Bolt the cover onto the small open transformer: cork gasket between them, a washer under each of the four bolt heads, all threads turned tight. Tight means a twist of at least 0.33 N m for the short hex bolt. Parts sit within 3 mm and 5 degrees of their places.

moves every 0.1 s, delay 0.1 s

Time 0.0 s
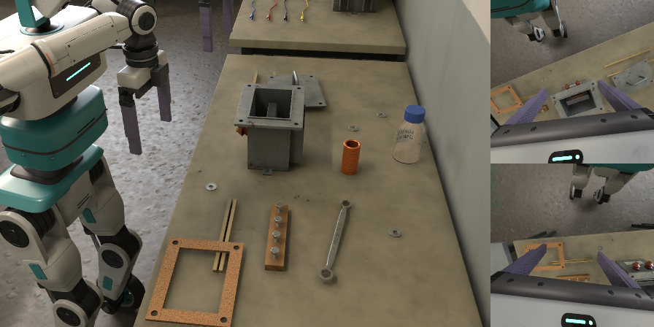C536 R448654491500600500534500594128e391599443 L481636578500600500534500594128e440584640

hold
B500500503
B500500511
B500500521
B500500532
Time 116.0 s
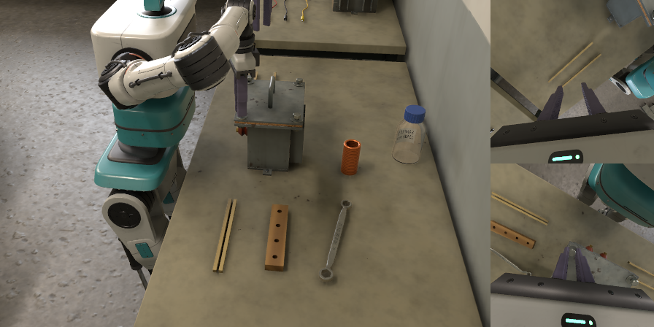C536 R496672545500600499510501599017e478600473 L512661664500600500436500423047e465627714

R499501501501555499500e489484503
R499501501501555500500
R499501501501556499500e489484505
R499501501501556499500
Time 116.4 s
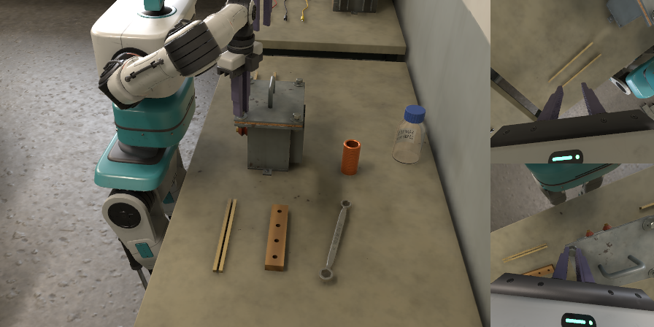C536 R496672545500600500574501568017e474593475 L512661664500600500436500423047e465627714

R499501501501555500500e488483507
R499501501501555500500
R499501501500555500500
R499501501500555500500e488483510
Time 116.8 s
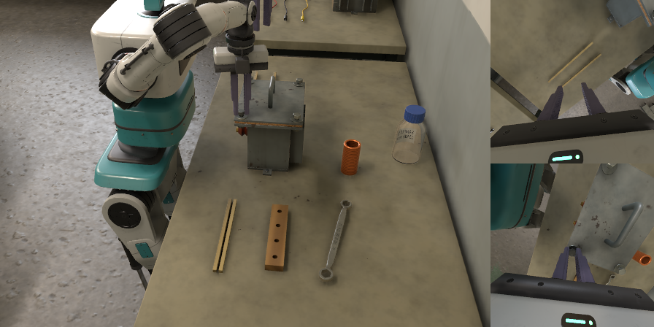C536 R496672545500600500600500492017e469586478 L512661664500600500436500423047e465627714

R499501501500555499500
R499501501500555500500
R499501501500556500500e491488509
R499501501500556500500e495493505
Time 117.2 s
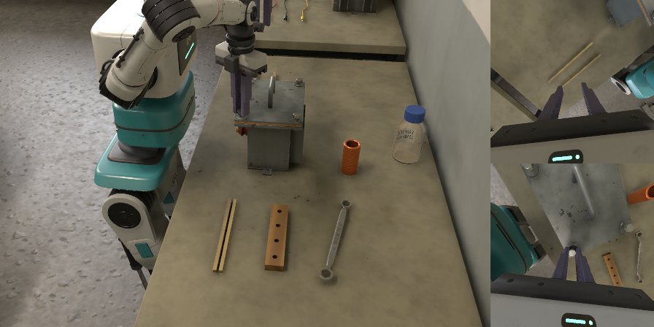C536 R496672545500600500561500421017e464580482 L512661664500600500436500423047e465627714

R499501501500555500500e497497502
R499501501500555500500e498498502
R499501501500555500500e500499500
R499501501500555500500e502501499
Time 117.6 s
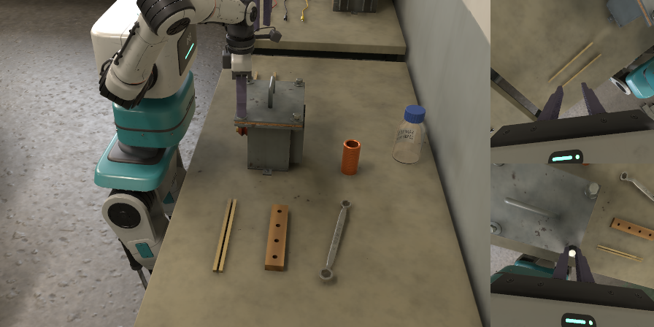C536 R496672545500600500483500401017e463579483 L512661664500600500436500423047e465627714

R499501501500555500500e502501499
R499501502500555500500e500499501
R499501502500555500500e499498502
R499501502500556500500
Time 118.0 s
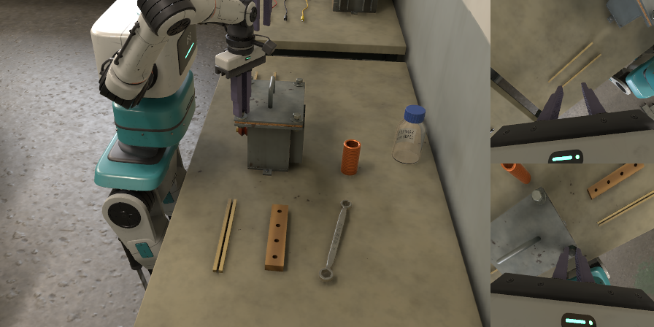C536 R496672545500600500416500446017e463579483 L512661664500600500436500423047e465627714

R499501502500556500500
R499501502500555500500
R499501502500551500500
R499501502500532500500
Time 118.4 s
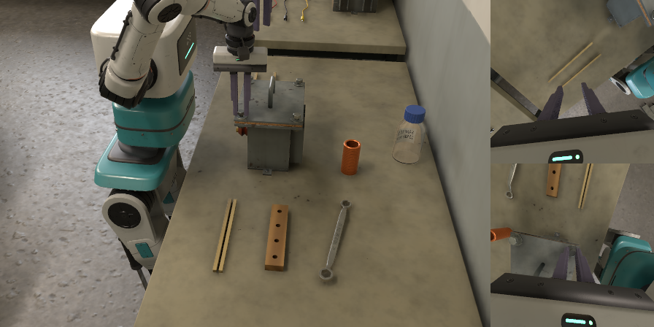C536 R496672545500600500406500533017e457572490 L512661664500600500436500423047e465627714

R499501502500512500500
hold
hold
R499501502500500500519
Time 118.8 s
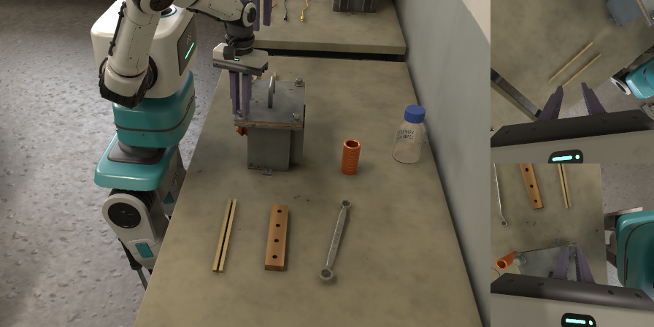C536 R496672545500600500410500543017e456571491 L512661664500600500436500423047e465627714

hold
hold
hold
hold
hold
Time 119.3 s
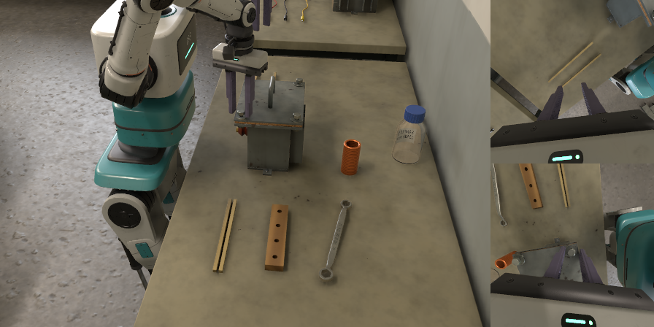C536 R496673546500600500410500543036e456571491 L512661664500600500436500423047e465627714

hold
hold
R500500500500476500500 L504500488500491500488e505487496
R500500500500453500500 L509500475501480500500
R501500498500445500500 L513500463501472500500
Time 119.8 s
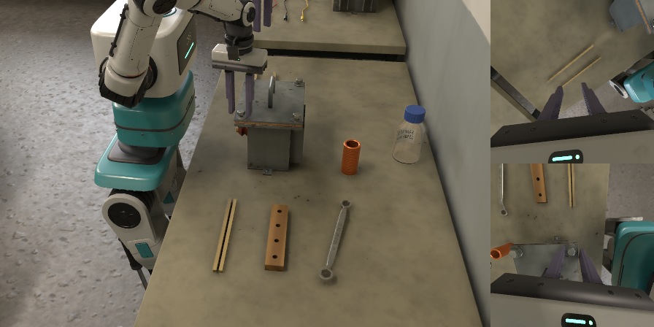C536 R496672546500600500400500510036e459575487 L514661659500600500448500414047e468621712

R501500499500445500500 L516501455500467500500
R500500500500445500500 L516501453499464499500
R500500500500445500500 L517501453499463499500e526464471
R500500500500445500500 L517500452499463499500e525465467
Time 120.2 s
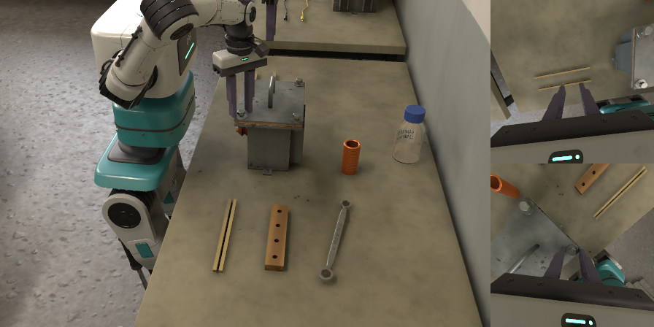C536 R496672546500600500426500433036e466583480 L521662640500600501498501400035e480605701

R500500499500445500500 L517500452499463499500e524469463
R500500499500445500500e511516491 L517501452499464500500e523473461
R500500500500445500500 L517500452499464500500e522475458
R500500500500444500500 L517500452499463499500e519478456
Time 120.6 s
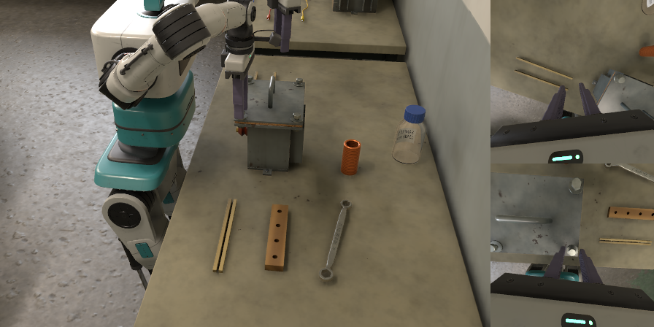C536 R496672545500600500500500400036e472590476 L528662619499600501551501414035e491592683

R500500500500444500500 L517501452499463499500e517481454
R500500500500445500500 L517501452499464499500
R500501500500445500500 L516504454499464499500
R500501500500445500500e508514496 L513513462499466500500
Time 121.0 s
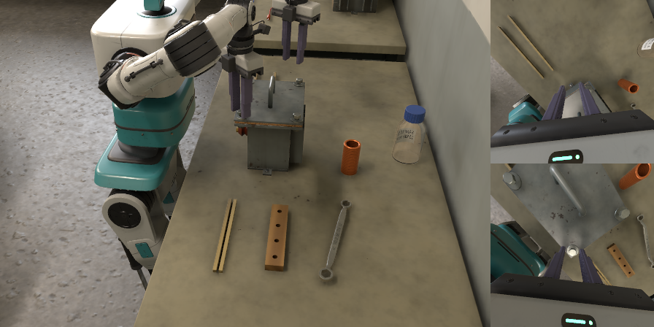C536 R496672545500600500574500433036e476598473 L535663598500600501588500453035e498585662

R500500500500445500500 L510522472499471500500
R500499501500444500500 L505522485500481499500
R500500500500444500500e508515498 L502517495500492499500
R500500500500445500500 L501510499499498500500
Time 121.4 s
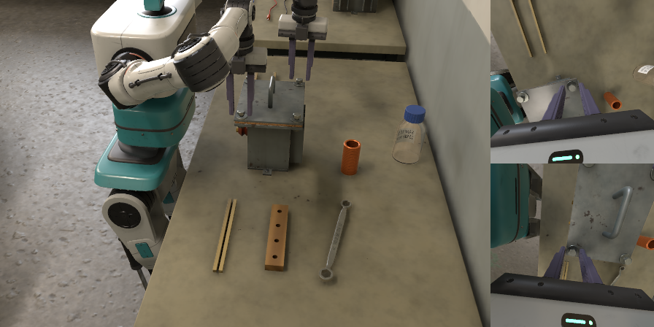C536 R496672545500600500599500511036e480604472 L538672590500600501598500482035e501586653

R500500500500445500500e506512499
R500500500499445500500
R500500500499444500500
R500500500500444500500e507514500
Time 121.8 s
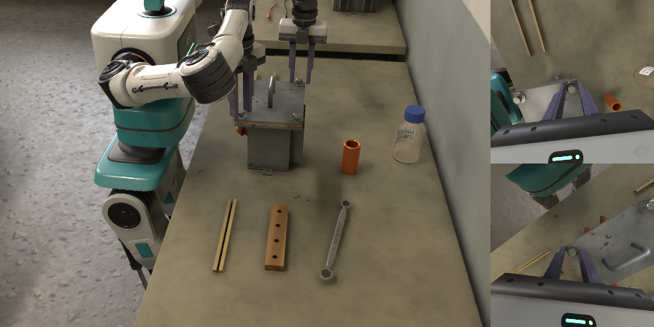C536 R496672545500600500558500581036e483610472 L538672590500600500598500482035e502586653

R500500500500445500500
R500500499500445500500
R500500500499444500500e506511501
R500500500499445500500
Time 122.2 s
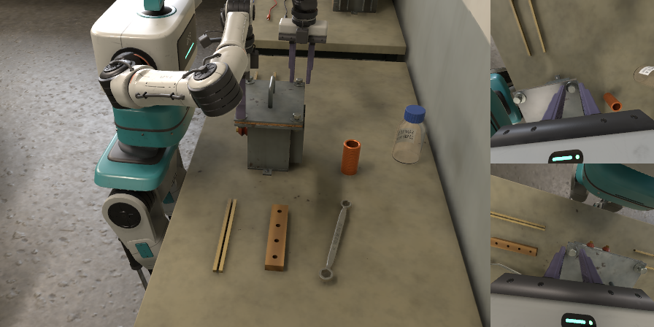C536 R496672545500600500469500595036e485616471 L538672590500600500598500482035e502586653

R500500500500445500500
R500501500500444500500e505512501
R500500500500448500500 L500500500
R500500500499468500500
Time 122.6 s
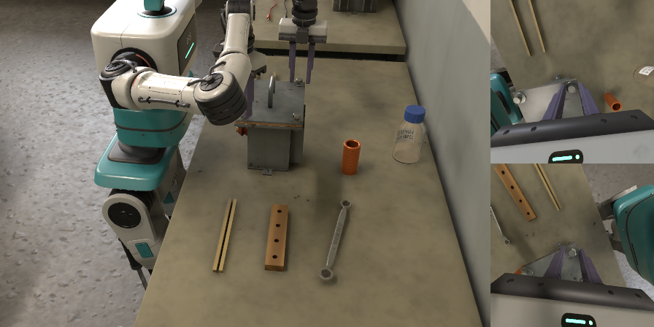C536 R496672545500600500414500551036e488621472 L538672590500600500598500482035e502586653

R500500500499489500500
hold
R500500500
R500500500500500500465 L500500500500500500465
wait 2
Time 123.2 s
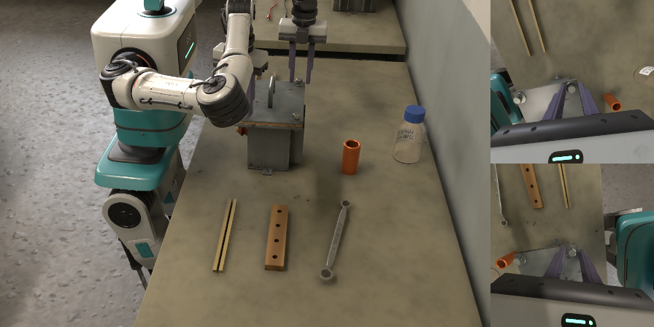C536 R496672545500600500409500542036e488622473 L538672590500600500598500482035e502586653

hold
hold
hold
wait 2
R500500500500524500500 L501500500500522499500
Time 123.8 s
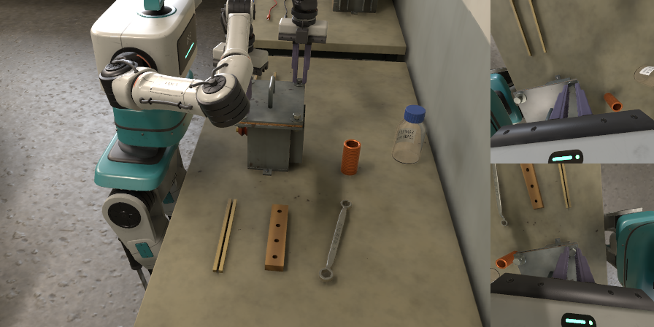C536 R496672545500600500409500543017e488622473 L538672590499600500598501482016e502586653

R499500500501547500500e494489498 L501500500500545499500
R499500501501555500500 L500500500500554500500
R499500501500555500500e494486499 L500500500500554500500
R499500501500555500500 L500500500500553500500
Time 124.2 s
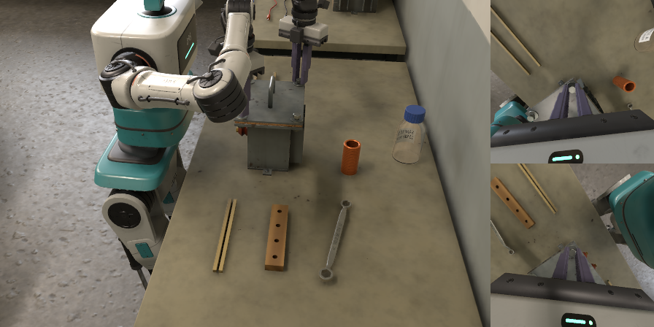C536 R496672545500600500464500593017e486617472 L538673590500600501560501420016e506592657

R499500501501555500500 L500500500499554500500e507511505
R499500501500555500500 L500499500499554500500
R499500502500556500500e494485500 L500499500500554500500
R500500502500556500500 L500499500500554500500
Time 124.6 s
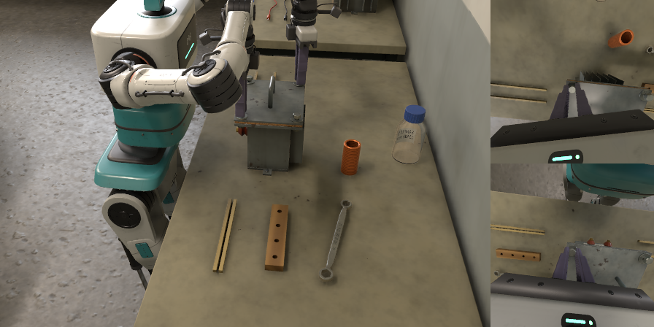C536 R496672545500600500535500594017e484611472 L538673590500600501494501400016e509597658

R500500502500555500500 L500499500499553500500
R500500502500555499500e492485501 L500499500499553500500
R500500502500556500500 L500499500500554500500
R500500502500556500500 L500499500500554500500e504509502
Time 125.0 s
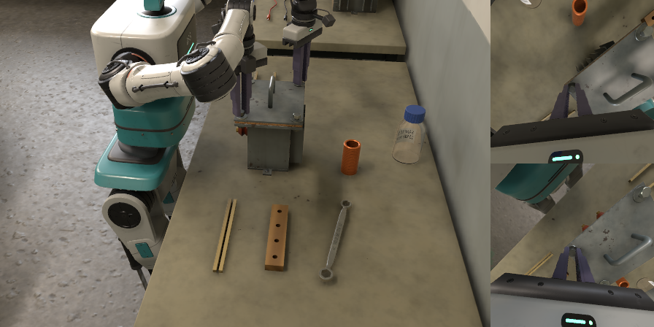C536 R496672545500600500593500536017e480605472 L538673590500600501423501436016e512603660

R501500502500555499500 L500499501500554501500
R501500502500555499500e492484503 L500499501500554501500
R501500502500556500500 L500499501500554501500
R501500502500556500500e491483504 L500499501500554501500e503508501
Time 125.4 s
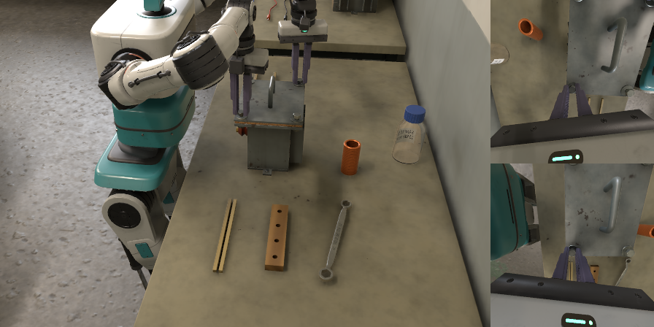C536 R496672545500600500589500455017e477599473 L538673590500600500401500512016e514608661

R501500502500555499500 L500499501500554501500
R501500501500555499500 L500499501500554501500
R501500501500555500500e489483506 L500499501500554501500
R501500501500555500500 L500499501500554500500
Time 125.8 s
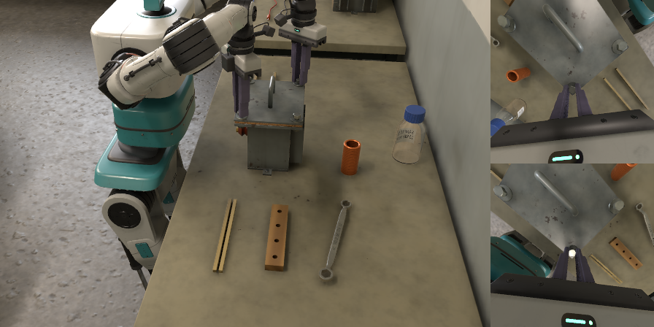C536 R496672545500600500526500404017e473592475 L538673590500600500440500580016e515612662

R501500501500556499500 L500499501500553500500e502505499
R501500500500556499500 L500499501501553500500
R501500500500555500500 L500498501501554500500
R500500500500555500500e486480512 L500498501501554500500
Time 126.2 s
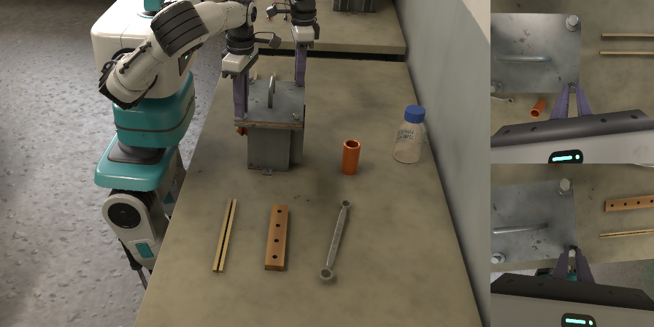C536 R496672545500600500437500422017e468585478 L538673590500600500527500596016e516615662

R500500500500556500500 L500498501500554500500
R500500500500556500500 L500498501500554500500
R500500500500555500500 L500498501501550500500e501503499
R499500500500555500500 L500498501500532500500
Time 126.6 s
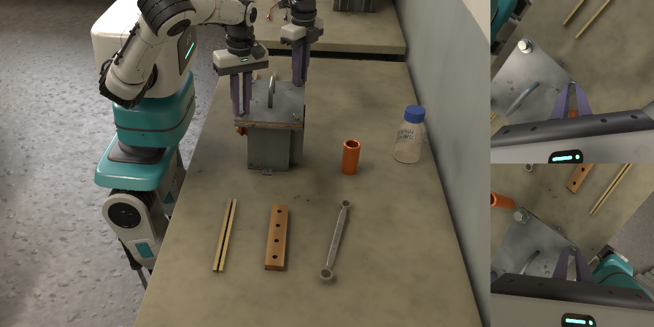C536 R496673545500600500400500495017e461577485 L538673590500600500587500549016e517618661

R499500500500552500500
R499500500500532500500
R499500500500511500500
hold
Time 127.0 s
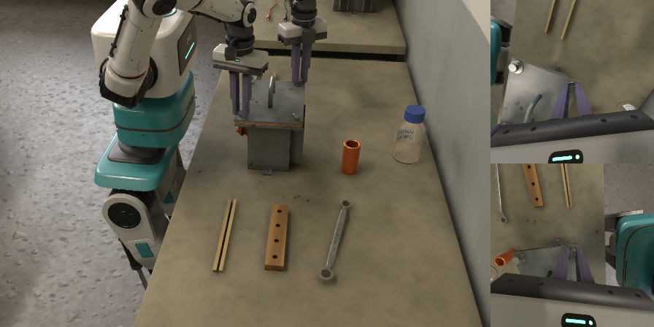C536 R496673545500600500410500543017e457572490 L538673590500600500592500540016e517619662

hold
hold
R500500500500500500512 L500498500501500500512
hold
hold
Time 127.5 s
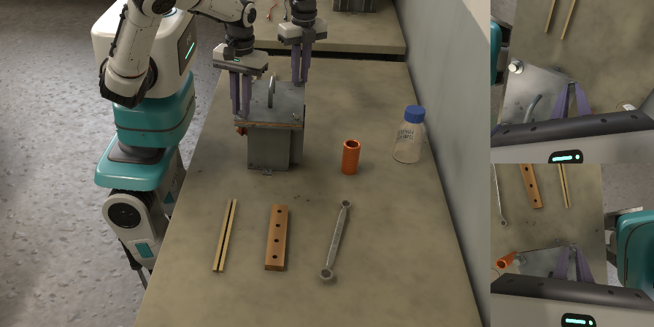C536 R496673545500600500410500543018e457572490 L538673590500600500592500539021e517618661

hold
R500500500500496500500 L500501500500496500500
R500500500500477500500 L500501500500477500500
R499500500500457500500 L499500500500457500500
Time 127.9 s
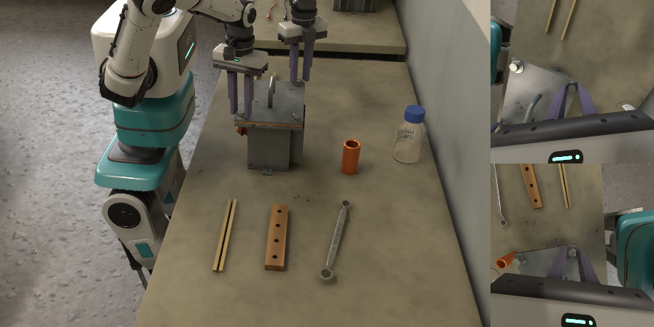C536 R496673545500600500407500537029e458574488 L538672590500600500589500546028e517618661

R500500500500449500500 L500500500500449500500
R500500500500447500500e514515487 L500500500500447500500e497491501
R501500501500447500500 L500500500500447500500
R500500501500447500500 L499500500500447500500
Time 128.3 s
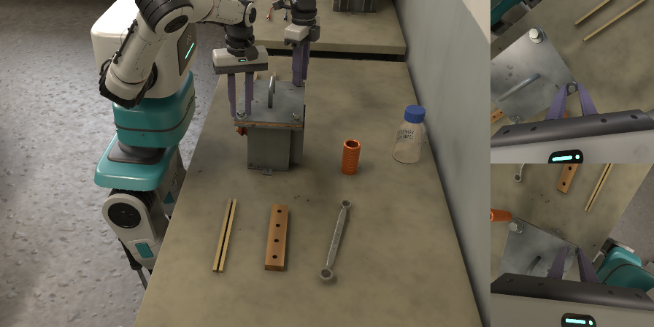C536 R496673545500600500412500453029e465581481 L538672590500600500523500597028e516614661

R500500500500447500500 L500501500500446500500
R501500499500447499500 L500500500500446500500e496490500
R500500500500447499500 L500500500500447500500
R499500500500447500500e510514493 L500499500500447500500
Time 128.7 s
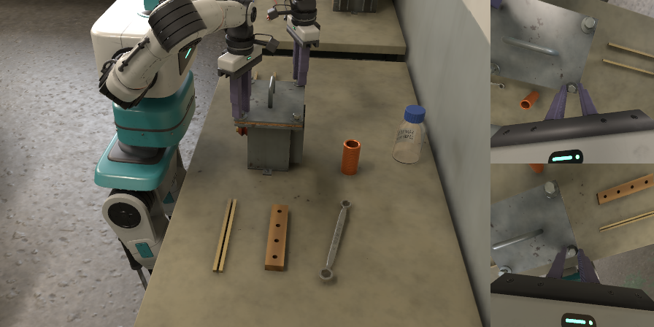C536 R496673545500600500463500407029e470589476 L538673590500600501454500589028e515611661

R500500500500447500500 L500500500500447500500
R501500500500447500500 L500500500500447500500
R500500500499446500500 L500500500500447500500
R500500501500446500500e509514497 L500499500500446499500e494488500
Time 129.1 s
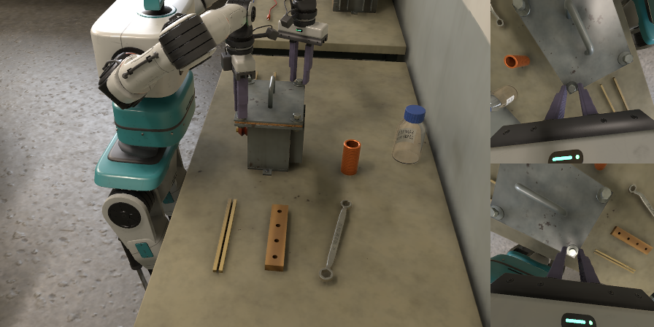C536 R496673545500600500541500409029e475596474 L538673590500600501404499529028e514608661

R500500501500447500500 L500500500500446499500
R500500500500447500500 L500500500500447500500
R500500499500447500500e507513497 L500500500499447500500
R500500500500447500500 L500500500499447500500
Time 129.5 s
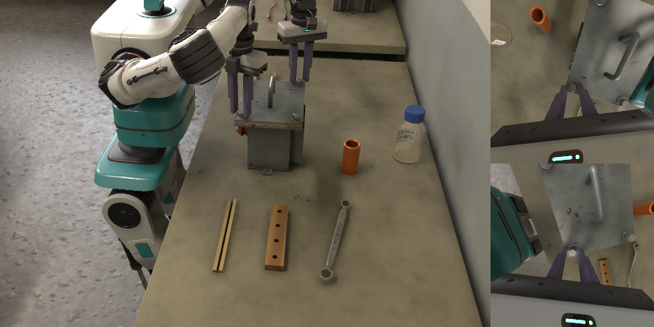C536 R496673545500600500597500477029e478602472 L538672590500600500418500442028e511603661

R500500501500447500500 L500500500500447500500e493486497
R500501500499447500500 L500500500500447500500
R500500500499447500500e507511500 L500499499500446500500
R500500500500446500500 L500500500500446500500
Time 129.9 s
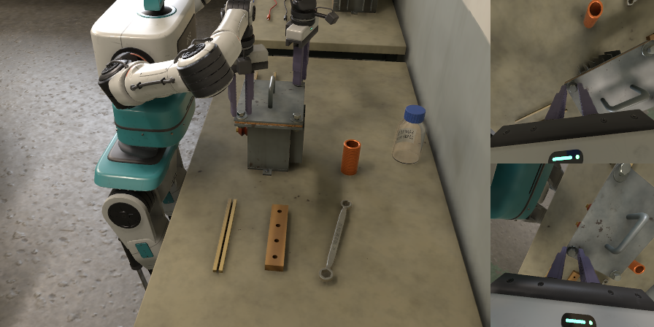C536 R496673545500600500589500545029e482607472 L538672590500600500475500403028e509597659

R500500500500446500500 L500500500500447500500
R500500500500447500500e506512500 L500500500500447500500
R500500500499447500500 L500500500501447500500
R500500500499450500500 L499500500500451500500e491485492
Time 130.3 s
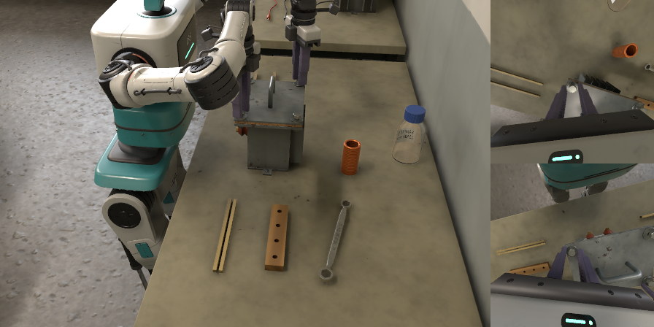C536 R496672545501600500529500596029e484613472 L538672590500600500553500415028e506592657

R500500501500469500500 L500499500500469500500
R500500500 L500499500500489500500
R500500500500499500500
hold
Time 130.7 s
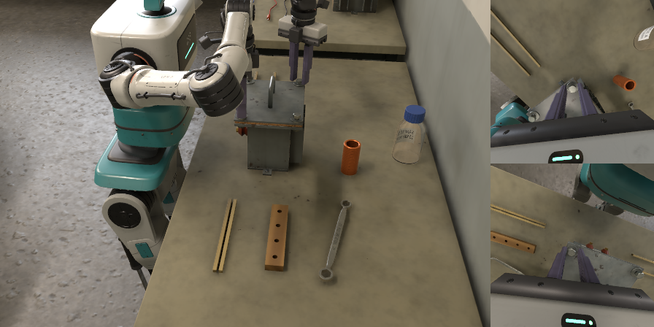C536 R496672546500600500492500600029e485615472 L538672590500600500580500441028e504590656

R500500500500500500472 L500500500500500500472
hold
hold
hold
hold
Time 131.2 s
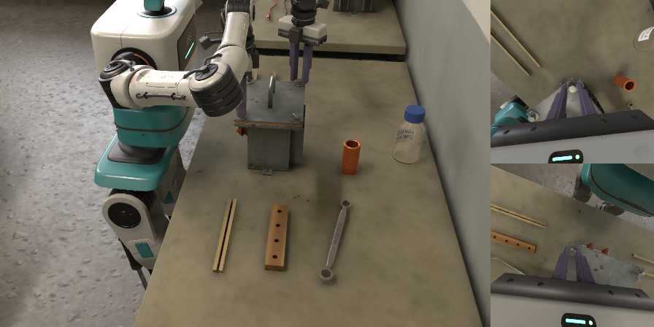C536 R496672545500600500492500600017e485615472 L538672590500600500581500441017e504590656

hold
R500500501500504500500 L499500501500504500500
R500500501500522500500 L499500501500522500500
R500500501500541500500e495489499 L499500501500542500500
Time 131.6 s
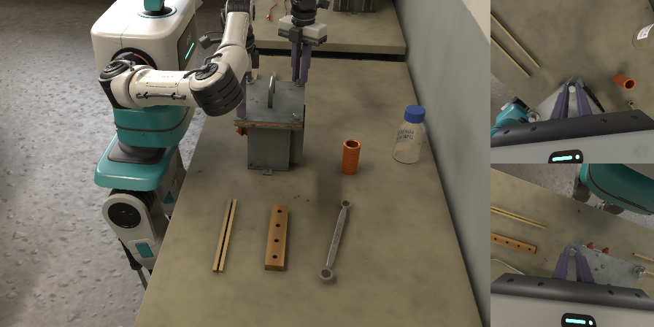C536 R496672545500600500506500600017e485614472 L538672590500600500572500430016e505591656

R500500501500550500500 L499500501500551500500
R500500501501552500500 L499500501500553500500
R500500501501553500500e493487500 L499500501500554500500
R500500501500552500500 L499500501500554500500
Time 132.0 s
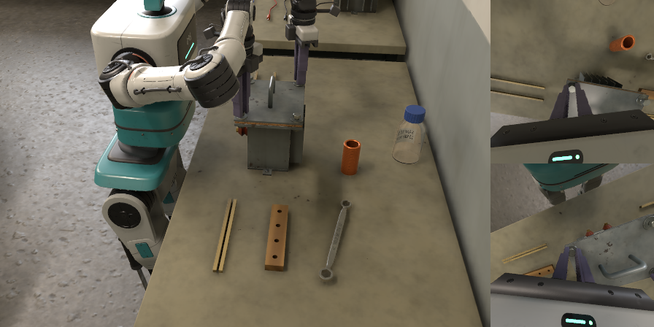C536 R496673545500600500574500568017e483609472 L538672590500600500502500400016e508597659

R500500501501552500500 L499500501500553500500
R500500501501552500500e491486501 L499500501500553500500e505510502
R500500501500552500500 L499500501500553500500
R500500501500552499500 L499500501500553500500
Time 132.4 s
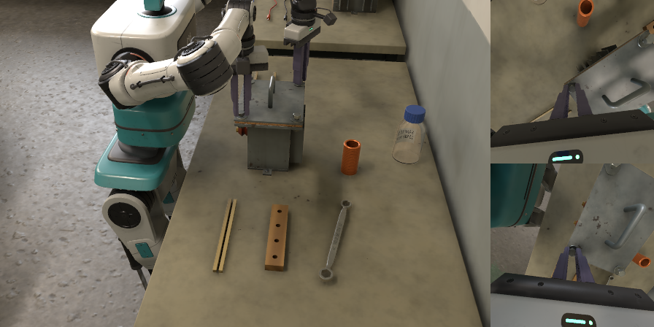C536 R496673545500600500600500496017e479603472 L538672590500600500430500429016e511602660

R500500501500552499500 L499500501500553500500
R500500501500553500500e491485503 L499500501500553500500
R500500501500552499500 L499500501500553500500e504508501
R500500501500552499500 L499500501500553500500
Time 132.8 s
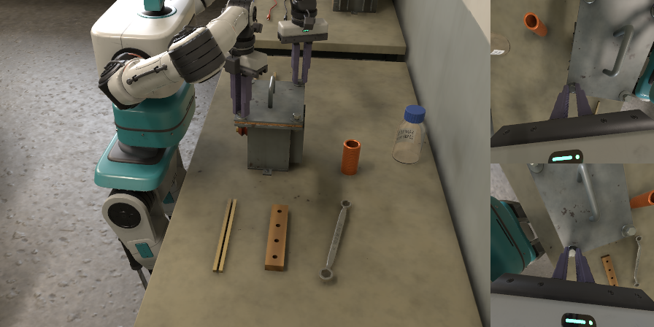C536 R496673545500600500567500426017e476597474 L538673590500600500400500500016e513606661

R500500501500552499500 L499500501500553500500
R500500501500552499500 L499500501500554500500
R500500501500552499500e489484507 L499500501500554500500e503508501
R500500501500552499500 L499500501500553500500
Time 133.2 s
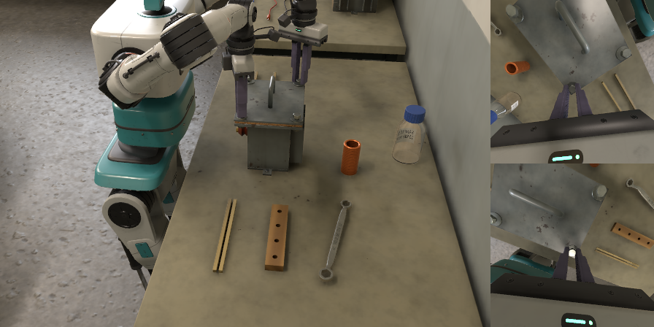C536 R496673545500600500495500400017e472591476 L538673590500600500430500572016e515611661

R500500501500552499500 L499500501500553500500
R500500501500552500500e488482510 L499500501500553500500
R500500501500552500500 L499500501500553500500
R500500501500552500500 L499500501500553500500e502506500
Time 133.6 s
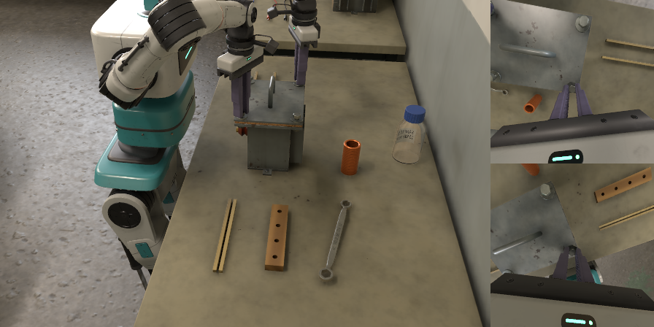C536 R496673545500600500426500433017e467583480 L538673590500600500502500600016e516615661

R500500501500552500500 L499500501500553500500
R500500501500552500500 L499500501500553500500
R500500501500552500500 L499500501500553500500
R500500501500552500500e484481521 L499500501500550500500e501505500
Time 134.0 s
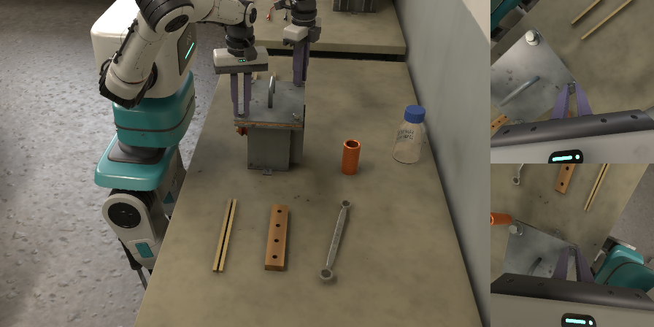C536 R496673545500600500400500505017e461576485 L538673590500600500572500569016e517618661

R498501502499552500500e472469541 L499500501500532500500
R499501502499548500500e459463563
R500500501500531500500e469476551
hold
